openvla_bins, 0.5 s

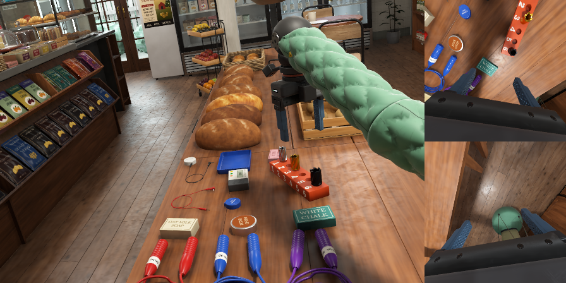R 761 -207 1035, 16 92 35, 86 -31 42, 110. L 203 -26 983, 16 92 35, 90 -28 32, 83. Camera 560, -16 -92 -35

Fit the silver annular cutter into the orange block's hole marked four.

128 128 128 128 128 128 255 120 117 218 129 136 131 125
